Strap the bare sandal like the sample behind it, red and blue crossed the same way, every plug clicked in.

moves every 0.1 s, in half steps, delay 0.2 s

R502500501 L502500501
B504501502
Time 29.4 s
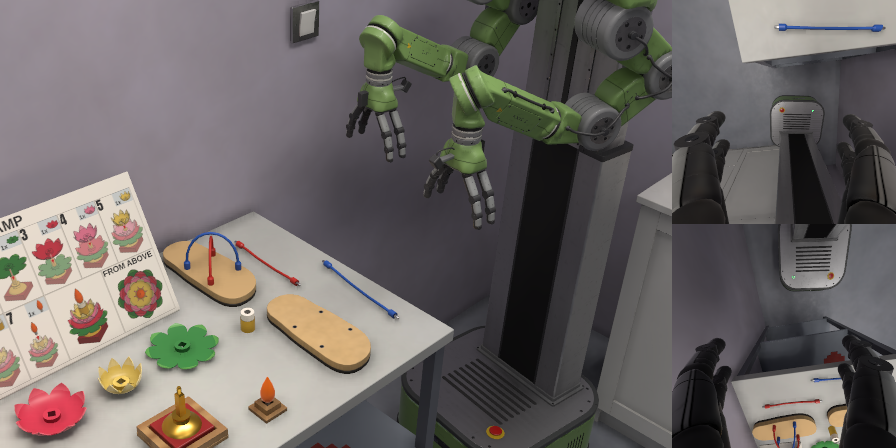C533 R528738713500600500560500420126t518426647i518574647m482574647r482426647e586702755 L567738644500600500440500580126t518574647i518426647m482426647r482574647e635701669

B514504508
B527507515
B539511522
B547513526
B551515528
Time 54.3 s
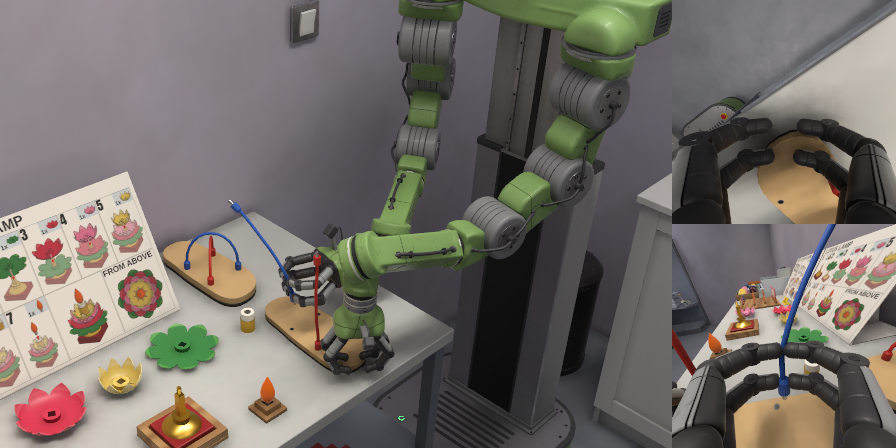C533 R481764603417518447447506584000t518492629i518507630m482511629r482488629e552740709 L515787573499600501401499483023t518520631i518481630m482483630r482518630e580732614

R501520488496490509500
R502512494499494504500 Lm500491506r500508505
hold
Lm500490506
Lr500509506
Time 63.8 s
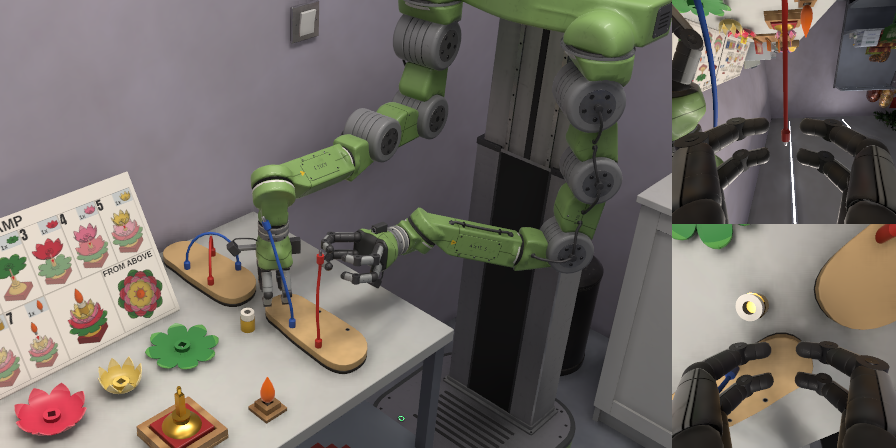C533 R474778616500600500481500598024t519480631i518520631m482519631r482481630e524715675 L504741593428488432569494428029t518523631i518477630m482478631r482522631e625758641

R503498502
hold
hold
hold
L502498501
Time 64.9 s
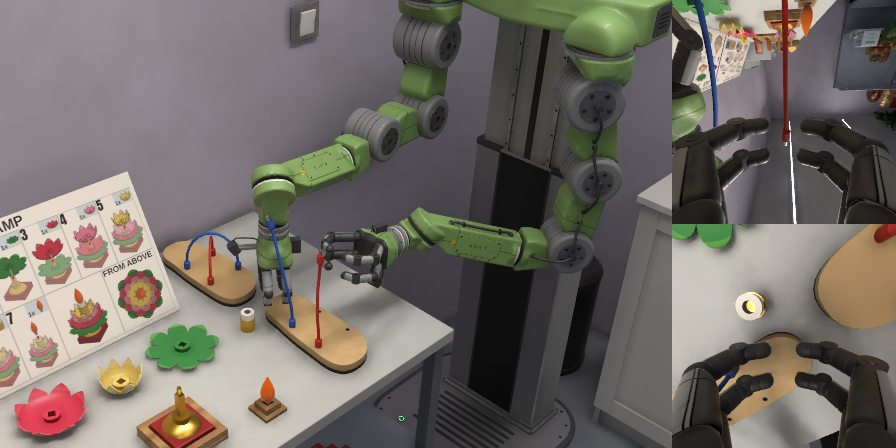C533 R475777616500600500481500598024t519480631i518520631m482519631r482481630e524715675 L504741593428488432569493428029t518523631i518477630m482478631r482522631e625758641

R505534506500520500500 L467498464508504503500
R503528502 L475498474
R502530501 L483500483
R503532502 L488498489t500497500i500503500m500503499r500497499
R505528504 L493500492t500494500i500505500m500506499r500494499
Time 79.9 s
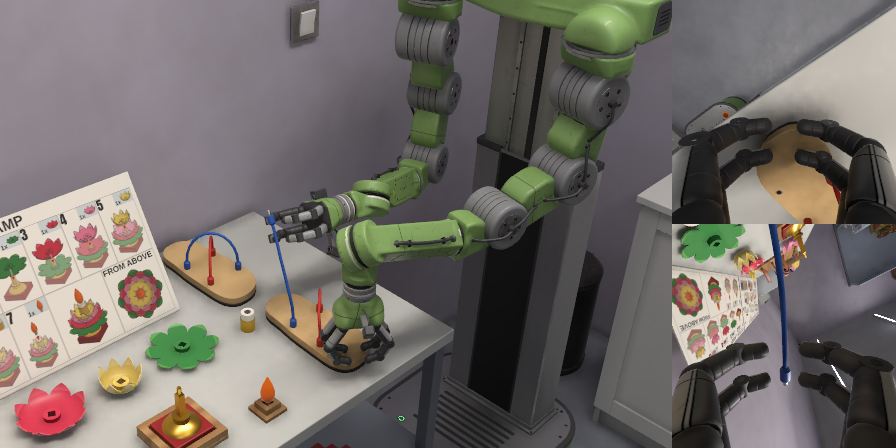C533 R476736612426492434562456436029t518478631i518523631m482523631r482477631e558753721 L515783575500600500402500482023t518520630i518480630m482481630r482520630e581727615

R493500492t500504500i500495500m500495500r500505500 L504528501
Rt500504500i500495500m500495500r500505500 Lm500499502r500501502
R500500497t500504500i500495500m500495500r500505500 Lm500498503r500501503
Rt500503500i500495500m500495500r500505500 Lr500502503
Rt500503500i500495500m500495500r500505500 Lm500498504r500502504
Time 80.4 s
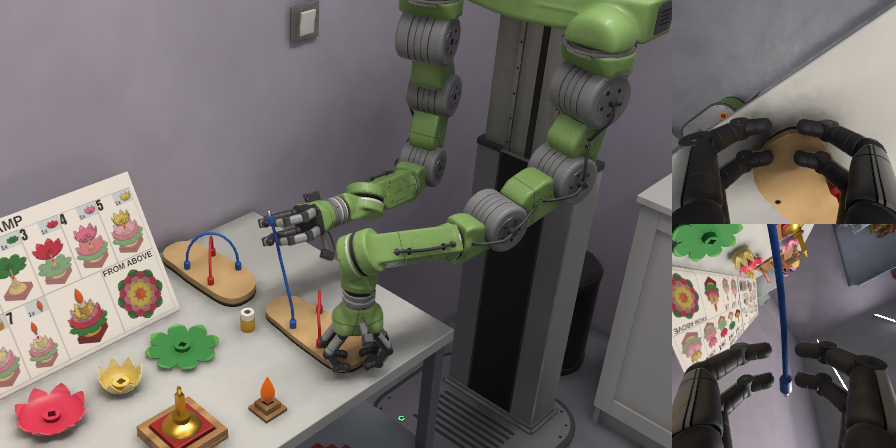C533 R473736609426492433563455436022t518481631i518519631m482519631r482481631e556753717 L515787575499600500402499483023t518520630i518480630m482482628r482518628e581729615

Rt500503500i500495500m500495500r500505500 L506516502r500503504
Rt500504500i500495500m500495500r500505500 Lm500497505r500503505
Rt500504500i500495500m500500499r500500499 Lm500497505
Rt500504500i500495500m500500499r500500499 Lm500497505r500504505
Rt500504500i500495500
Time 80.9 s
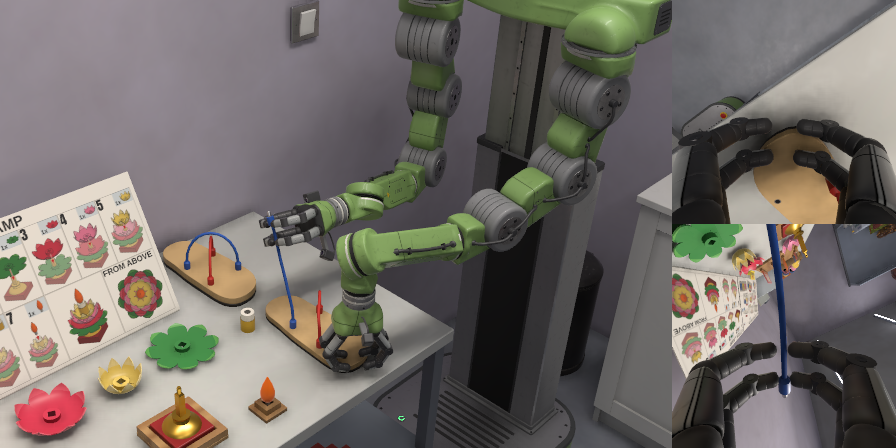C533 R473736609426492433562455436010t518486631i518512631m482513632r482487632e556753717 L515787575499600500402499483023t518520630i518480630m482482629r482518629e581729615

Rt500504500i500495500 Lm500496505
Rt500505499i500494499 Lr500505504
Rt500501499i500498499
Rt500505496i500492495m500493497r500507497 Lm500495505r500506504
Rt500508494i500487491m500488494r500512494
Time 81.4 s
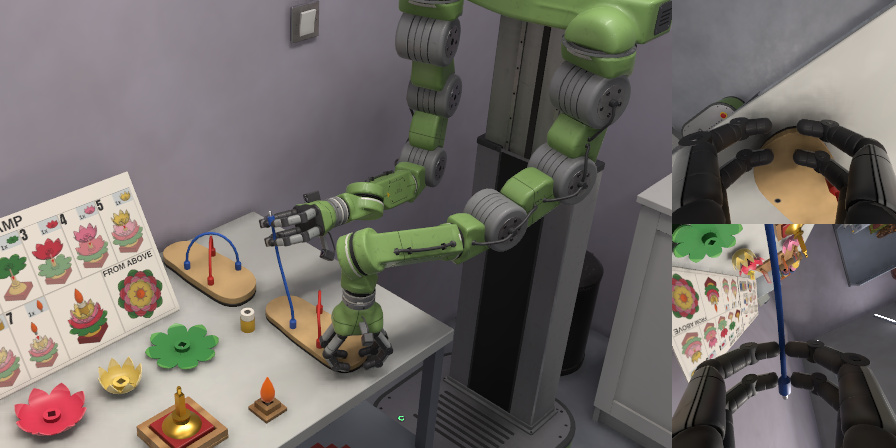C533 R473736609426492433562455436003t518489632i518508632m482514631r482486631e556753717 L515786575499600500402499483023t518520630i518480630m482482630r482518630e581729615

Rt500511492i500483489m500485491r500516491 Lr500507504
R500500497 Lm500494506r500507505
Rr500514492
Ri500484490
Lm500493506r500508505
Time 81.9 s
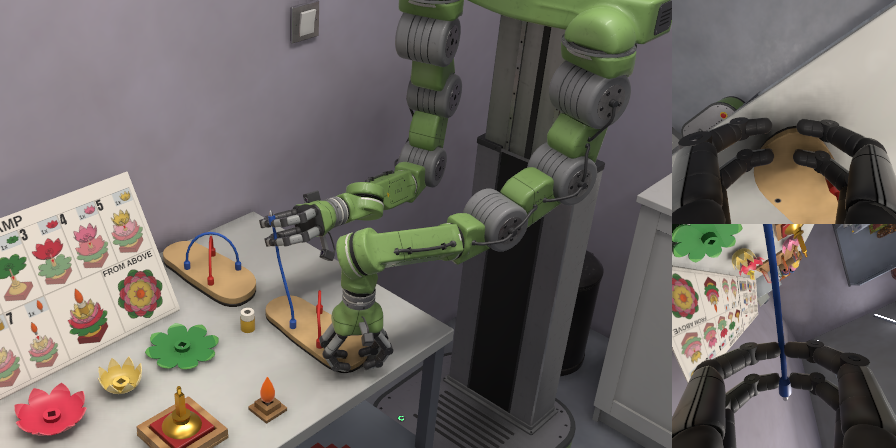C533 R473736609426492433562455436002t519490631i518508631m482512630r482488630e556753717 L515786575499600500402499483023t518520630i518480630m482482630r482518630e581729615

hold
Lm500492506
R505500496505500506500t500514490i500478484m500480487r500520487 Lr500509505
R514500491514500515500t500517488i500475481m500476484r500523484 Lm500491506
R528500486525500526500i500474480r500523484
R539500481537500537500m500476484
R545504479542498544500 Lm500490506r500510505
R549508477546498546500
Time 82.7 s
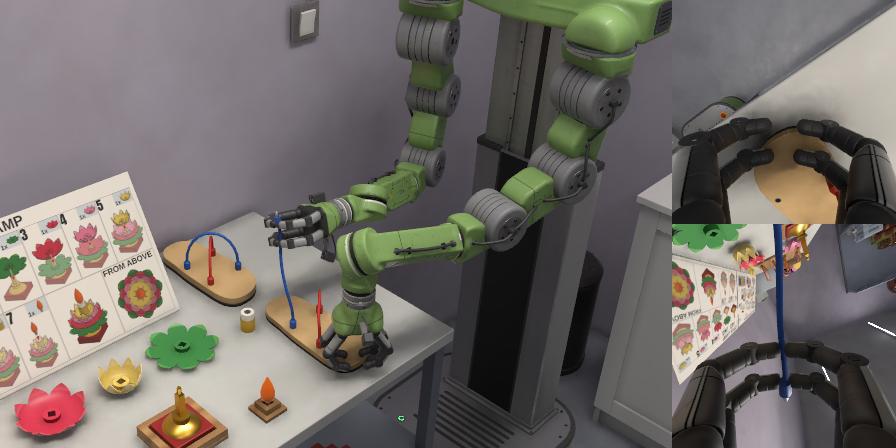C533 R475736607426491433565465433001t519491630i518507631m482512629r482489629e556753717 L515786575499600500402499483023t518520630i518480630m482482630r482518630e581729615

R549512477546498546500 Lm500489506
R547514477546500546500 Lr500511505
R544516478546500546500
R543518479546498546500 Lm500488506
R541522481544498545500
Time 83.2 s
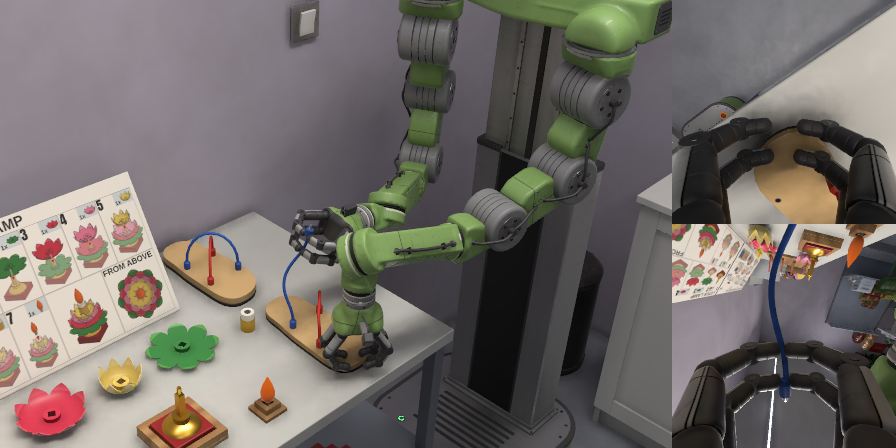C533 R489737601431490428568527432001t519491630i518507630m482512629r482489629e555752719 L515786575499600500402499483023t518520630i518480630m482482630r482518630e580729615

R540526482544498545500 Lr500512505
R536526484545500543500 Lm500487506
R535528486547500544500
R532530486547500544500
R528532489545500543500 Lm500487506
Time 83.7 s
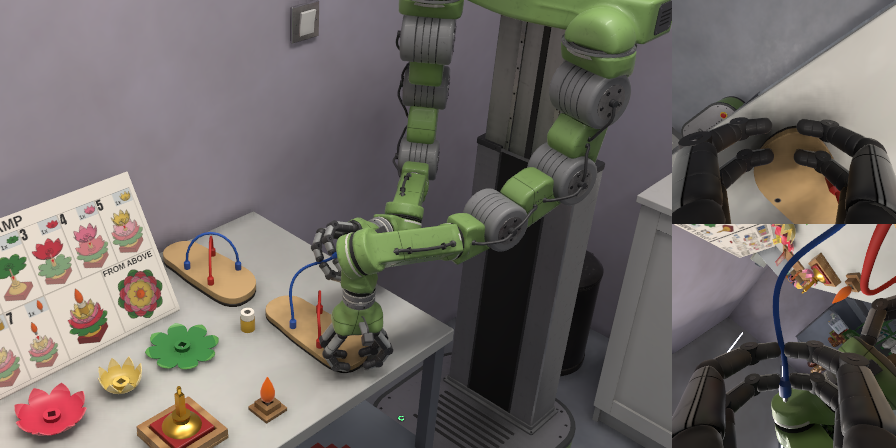C533 R500743596436493424546576454001t519491630i518507630m482512629r482489629e554751720 L515786575499600500402499483023t518520630i518480630m482482630r482519630e580729615

R527532490544500545500
R525532493546500546500 Lm500486506
R521534495547502544500 Lr500512505
R518534496545502543500 Lr500512505
R515534496544502545500 Lm500486507r500512506
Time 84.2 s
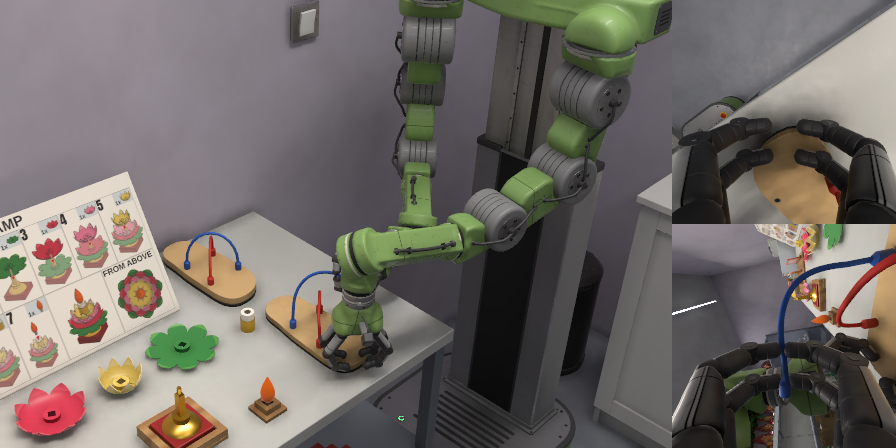C533 R508752594437499422507600493001t519491630i518507630m482512629r482489629e553749719 L515786575499600500402499483023t518520630i518480630m482481630r482519630e580729615

R513532499546504546500
R510530500546504546500
R506530502544504545500 Lm500485507
R502528504543504546500
R501526506543504546500
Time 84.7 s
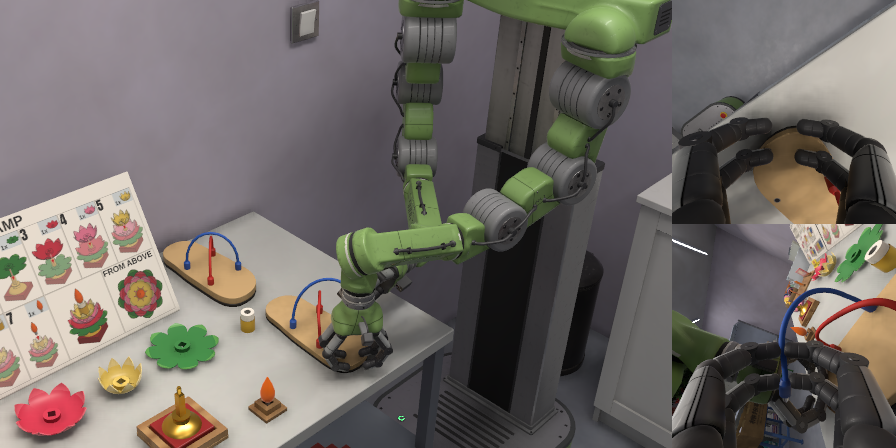C533 R512761593434504425467588534001t519491630i518507630m482512629r482489629e552748716 L515786575499600500402499483023t518520630i518480630m482481630r482520630e580729615

R501522506543504546500
R498520506542502548500
R494518508542502548500
R491516508542502548500
R490510507537502544500 Lm500484507
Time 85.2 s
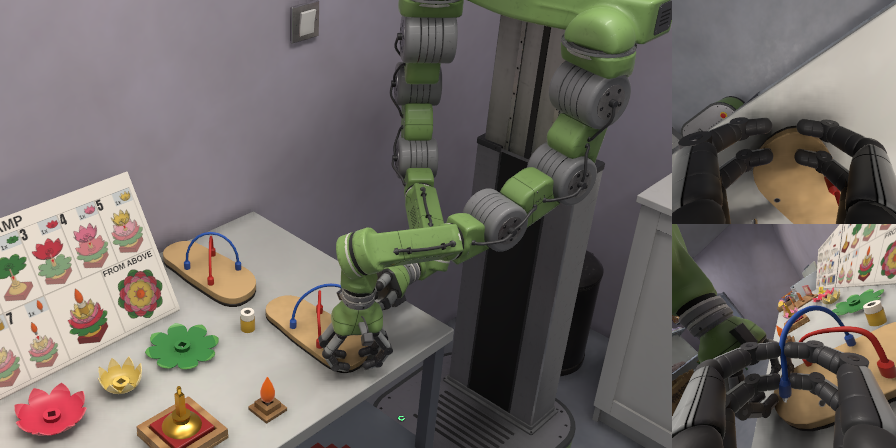C533 R512767595430504429440551561001t519491630i518507630m482512629r482489629e552748714 L515786575499600500402499483023t518520630i518480630m482481630r482520630e580729615

R491506506528502536500
R496504502517500520500
R500502500507500508500
hold
hold
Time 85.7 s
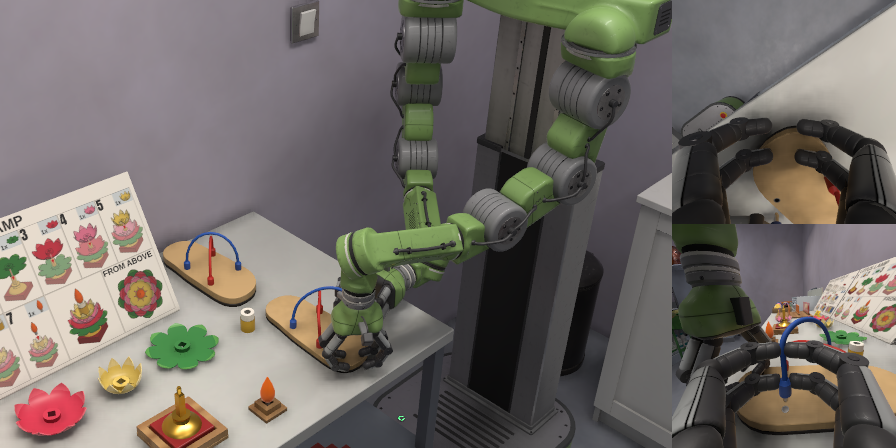C533 R509770597428499430430503571001t519491630i518507630m482512629r482489629e552748714 L514786575499600500402499483023t518520630i518480630m482481630r482520630e580729615

R503504500
R506508499502500501500
R506510499 Lm500484507
R503508500
R500508500
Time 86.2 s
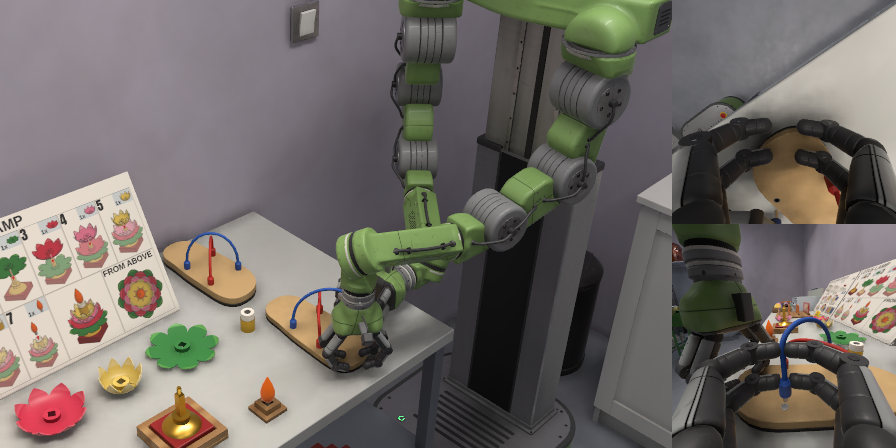C533 R510771597428499430430501572001t519491630i518507630m482512629r482489629e552748713 L514786575499600500402499482023t518520630i518480630m482481630r482520630e580729615

R501508498 Lr500511506
R500508497
R498508499 Lm500483507
R500510500
R502510501 Lr500511506
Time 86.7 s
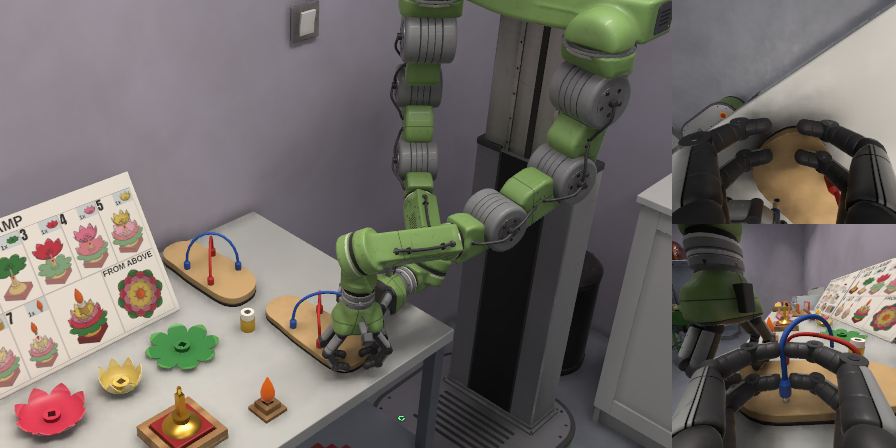C533 R510773596428499430430501572001t519491630i518507630m482512629r482489629e552749712 L514786575499600500402499482023t518520630i518480630m482481630r482520630e580729615

R503508502 Lr500511506
R503506502500500500500
R502506501 Lm500484507
Rm500476483
Lm500484507
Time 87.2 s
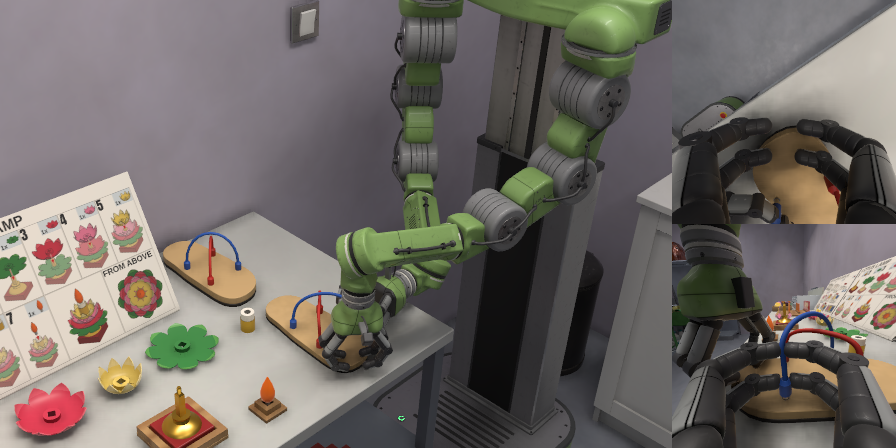C533 R510775596428498430430501572001t519491630i518507630m482512630r482489629e552749712 L514786575499600500402499482023t518520630i518480630m482480630r482520631e580729615

R502506501t500517488i500473479m500474482r500524484 Lm500484508r500511507
R502512501501500498500t500518487i500472477m500473480r500525482
R500518500502500497500
R499524502
R500528503 Lm500485507
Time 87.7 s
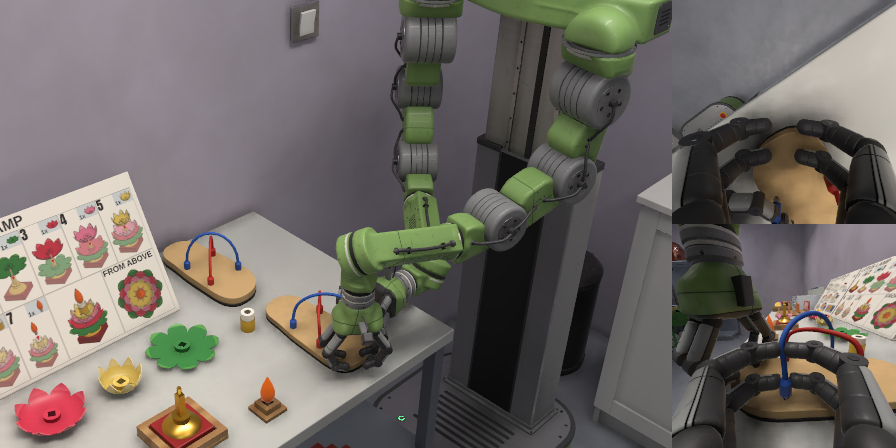C533 R510775596428498430430501572000t519491630i518507630m482512630r482489629e552749712 L514786575499600500402499482023t518520630i518480630m482480631r482519631e580729615

R502530504503500500500 Lr500511505
R502530504
R502532504 Lm500486506
R502528504
R499516504 Lr500510504
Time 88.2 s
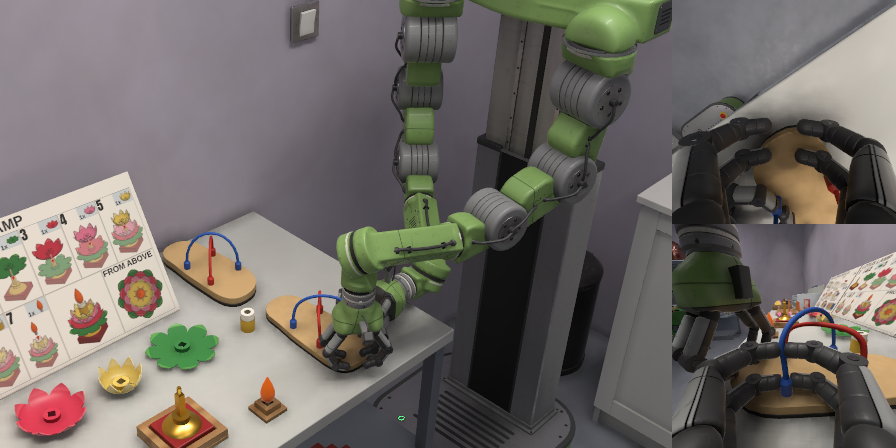C533 R510777596428499430430502572000t519491629i518507630m482513630r482490628e552749711 L515786575499600500402499482023t518520630i518480630m482479631r482520632e580729615

R499502504 Lm500487506
R500500503
R500500503m500473479 L506522502500500497500r500510504
Lm500488506
hold
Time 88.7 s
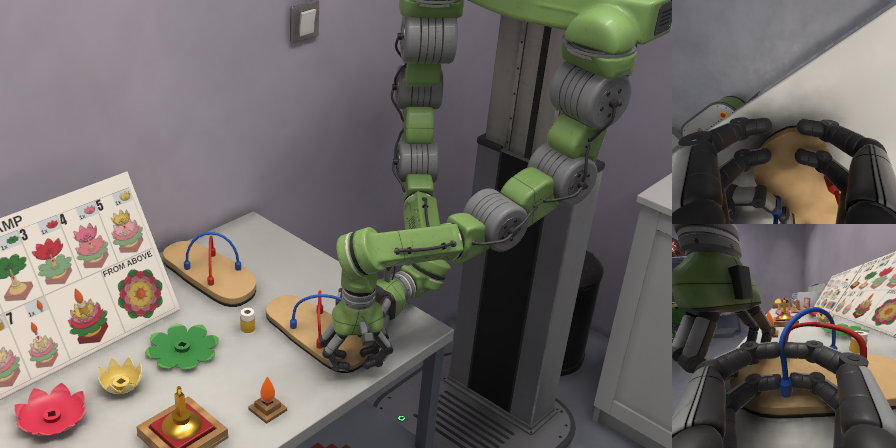C533 R510777596429501430430501571000t519491629i518507630m482512630r482490628e552749712 L515786575499600500402499482023t518520630i518480630m482479631r482520631e580729615

Rt499518488i500473478m500473480r500524483 Lm500489506
Rt499512492i500481486m500480486r500517489 Lr500509504
R502500504t499500498i500498496m500494496r500503498
Rt500491501i500511500m500506500r500492502 Lm500490506
R502500501t500490501i500513500m500508500r500491502
Rt500489502i500514501m500508500r500491502
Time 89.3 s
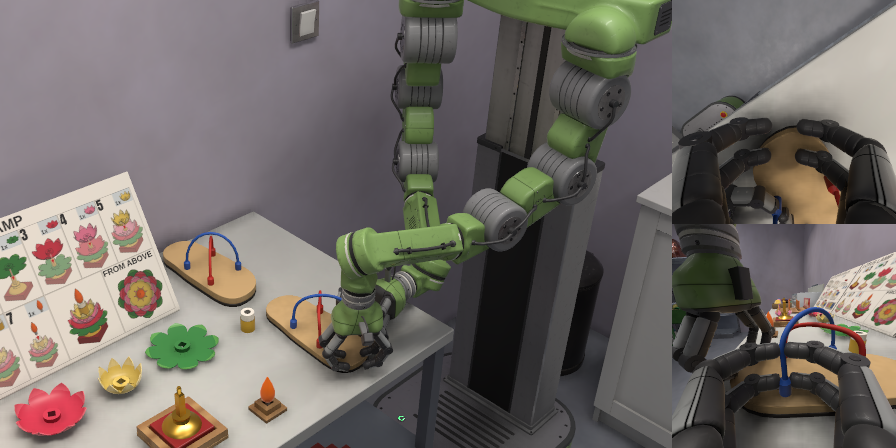C533 R510777596428500430430501572002t518490630i518507630m482512630r482489629e552749712 L515786575499600501402499482023t518520630i518480630m482479631r482520631e580729615

Rt500496501i500506501r500495501
Rm500501500r500499500 Lm500491506
Ri500499500 Lr500508503
Rt500501500i500499500m500499500
R500498500
Lm500492506
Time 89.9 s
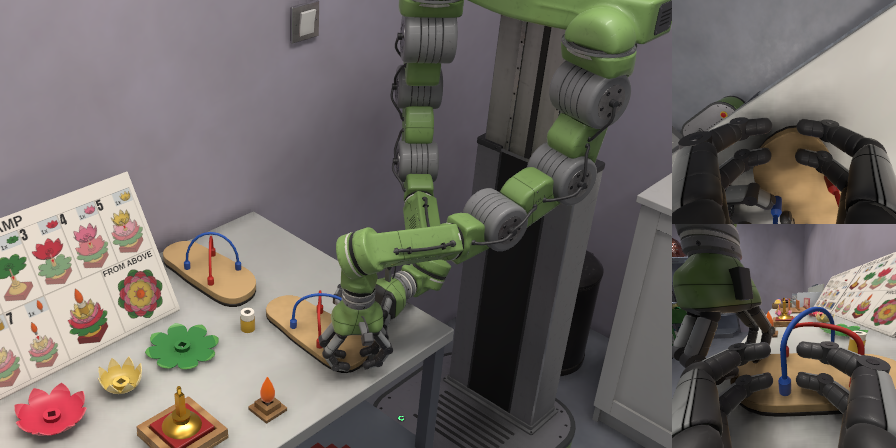C533 R510777597428500430430501572025t518480631i518520630m482520630r482480631e552749712 L515786575499600501402499482023t518520630i518480630m482479631r482520631e580729615

R503498502 L507516500r500507503
R519490519 L514492498r500506504
R536482536 L522466494
R546470549 L534444488r500501501
R547458554 L547430483m500503497r500495497
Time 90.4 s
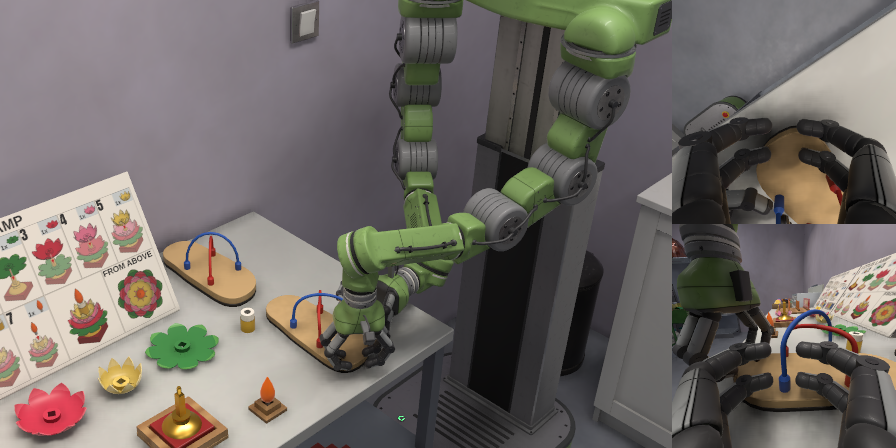C533 R513775599428501430430501572023t518480631i518520630m482520630r482480631e552749714 L516784574500600501402500482023t518520630i518480630m482476635r482526634e581728615

R547454557 L553426482m500508494r500493496
R545458553 L546430482
R528474533 L527456487
R509490512e494500505 L509484494m500502499e504480498
hold
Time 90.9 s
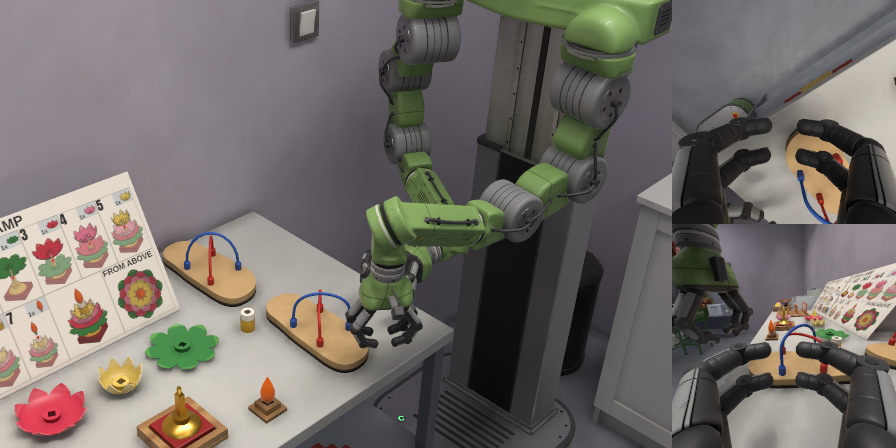C533 R525765613429501430430501571023t518480631i518520630m482520630r482480631e547744727 L527767570499600500402499482023t518520630i518480630m482479631r482520631e587723615

L502500501
hold
hold
R503500502 L502498504
R505500504
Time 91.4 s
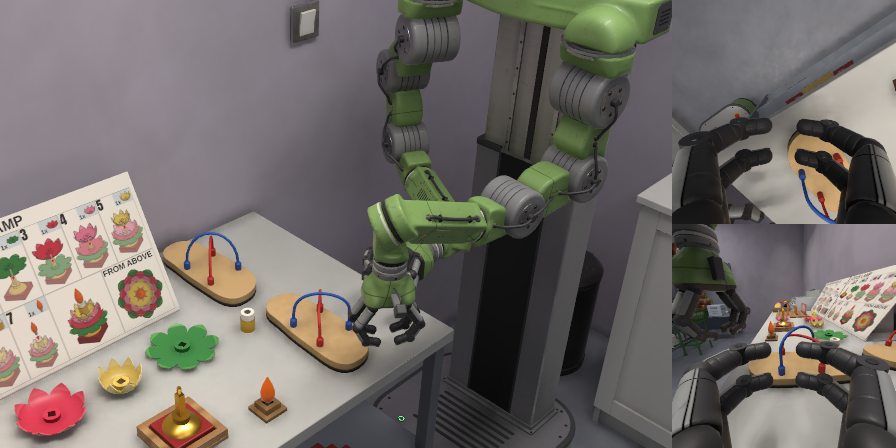C533 R525764613428500430430501572023t518480631i518520630m482520630r482480631e547744728 L528766569500600500402500482023t518520630i518480630m482480631r482520630e588721614

hold
hold
hold
hold
hold
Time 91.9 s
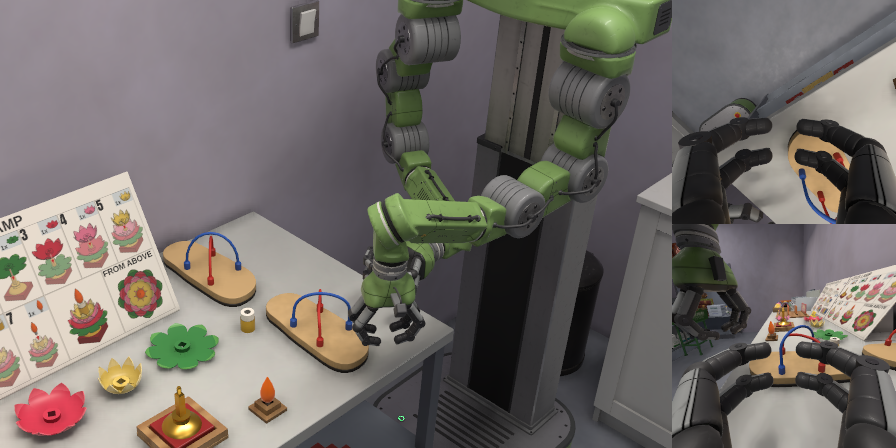C533 R525764614428500430430501572023t518480631i518520630m482520630r482480631e546744728 L528766570500600500402500482023t518520630i518480630m482480631r482520630e588721615

hold
hold
hold
hold
hold
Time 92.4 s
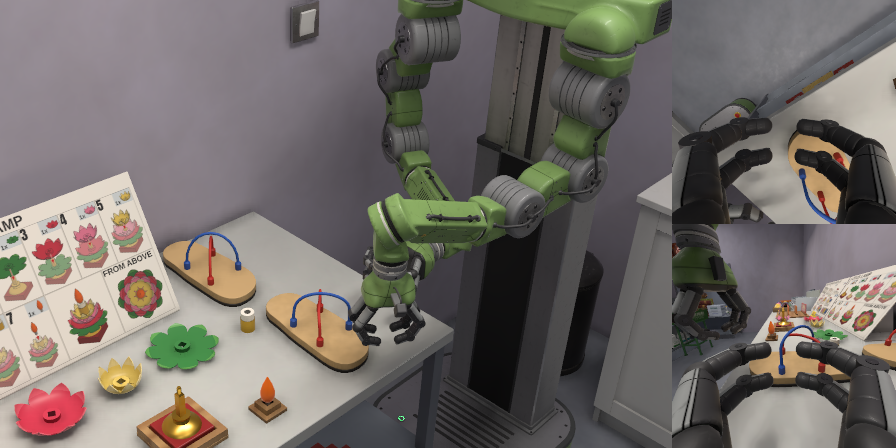C533 R525764614428500430430501572023t518480631i518520630m482520630r482480631e546744728 L528766570500600500402500482023t518520630i518480630m482480631r482520630e588721615

done
